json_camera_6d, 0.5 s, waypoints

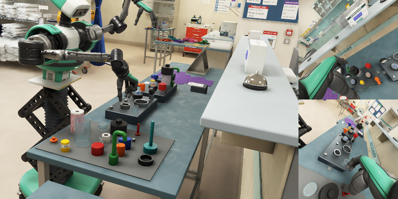R -114 -13 1279, -9 93 34, 44 -27 86, 46, tips 15 16 125, 24 78 125, 6 77 125, -10 40 66, -22 39 60. L -25 -454 1700, -8 94 33, -97 -15 18, 96, tips 15 12 123, 21 -106 124, 4 -106 125, -13 -107 122, -28 -104 102. Base. Camera 575, 8 -94 -33
{"right": {"position": [-0.114, -0.013, 1.279], "rotation": [-0.896, -0.227, 0.383, 0.436, -0.274, 0.857], "gripper": 0.046, "thumb": [0.015, 0.016, 0.125], "index": [0.024, 0.078, 0.125], "middle": [0.006, 0.077, 0.125], "ring": [-0.010, 0.040, 0.066], "little": [-0.022, 0.039, 0.060]}, "left": {"position": [-0.025, -0.454, 1.700], "rotation": [-0.213, 0.307, -0.928, -0.974, -0.145, 0.176], "gripper": 0.096, "thumb": [0.015, 0.012, 0.123], "index": [0.021, -0.106, 0.124], "middle": [0.004, -0.106, 0.125], "ring": [-0.013, -0.107, 0.122], "little": [-0.028, -0.104, 0.102]}, "base": [0.000, 0.000, 0.000]}

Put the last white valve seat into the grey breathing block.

{"right": {"position": [-0.168, 0.073, 1.179], "rotation": [-0.987, -0.037, -0.157, -0.135, -0.341, 0.930], "gripper": 0.046, "thumb": [0.015, 0.016, 0.125], "index": [0.024, 0.078, 0.125], "middle": [0.006, 0.077, 0.125], "ring": [-0.010, 0.040, 0.066], "little": [-0.021, 0.039, 0.060]}, "left": {"position": [-0.025, -0.454, 1.700], "rotation": [-0.213, 0.307, -0.928, -0.974, -0.146, 0.175], "gripper": 0.096, "thumb": [0.015, 0.012, 0.123], "index": [0.021, -0.106, 0.124], "middle": [0.004, -0.106, 0.125], "ring": [-0.013, -0.107, 0.122], "little": [-0.028, -0.104, 0.102]}, "base": [0.000, 0.000, 0.000]}
